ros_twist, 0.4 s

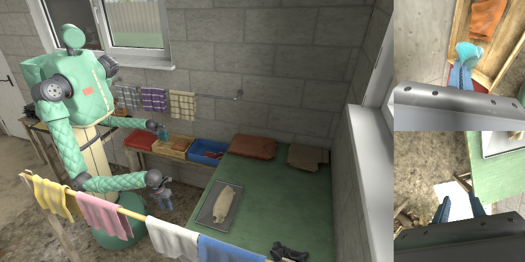R 797 -323 937, 24 0 -97, 97 0 24, 40. L 257 514 818, 0 68 -74, 1 -74 -68, 3. Base. Camera 1348 -1052 1974, -36 77 -53, 92 39 -6

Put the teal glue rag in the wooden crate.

right_twist: {linear: {x: 0.000, y: 0.000, z: 0.000}, angular: {x: 0.00, y: 0.00, z: 0.00}}
right_gripper: {position: 0.040}
left_twist: {linear: {x: -0.026, y: 0.088, z: -0.047}, angular: {x: 0.08, y: 0.01, z: 0.01}}
left_gripper: {position: 0.000}
cmd_vel: {linear: {x: 0.000, y: 0.000}, angular: {z: 0.000}}
